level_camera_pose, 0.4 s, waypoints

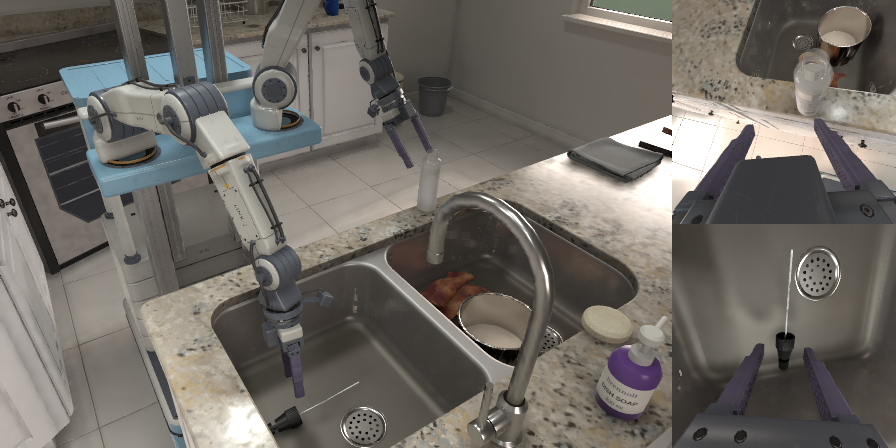R -79 778 620, 9 98 -19, 37 -21 -90, 52. L 212 568 1153, 47 83 -31, -65 9 -75, 80. Camera 1593, 0 56 83, 100 0 0
R480694405509598481537479410052 L553642538547583469435509425080

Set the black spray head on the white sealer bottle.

R480697404509598480539478410052 L551646531539565435414501449080
